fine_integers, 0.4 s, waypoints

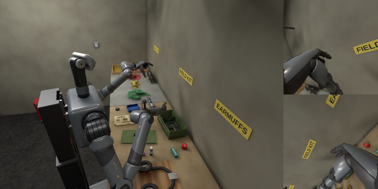R 488 -40 1160, 51 86 4, 81 -46 -36, 96, tips 17 -13 122, 29 106 123, 6 107 125, -18 107 121. L 616 341 1238, 69 -5 -72, -69 -36 -63, 71, tips 17 13 122, 29 -105 123, 6 -44 75, -13 -40 67. Base. Camera 28 -810 1709, 36 80 -48, 91 -42 -1
48787,-3991,116011,-16084,-5605,-13524,9600,1684,-1271,12193,2906,10597,12349,560,10700,12461,-1797,10679,12108,61562,34106,123795,-21334,15006,-8951,7088,1682,1294,12185,2896,-10497,12350,560,-4390,7513,-1312,-4039,6666,0,0,0

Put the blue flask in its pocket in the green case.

48777,-4005,115992,-16086,-5603,-13525,9600,1682,-1267,12195,2905,10593,12350,560,10697,12462,-1797,10676,12109,59210,28466,113277,-17782,22418,-4017,7085,1683,1262,12196,2906,-10499,12348,560,-4345,7544,-1294,-4064,6673,1,0,-1
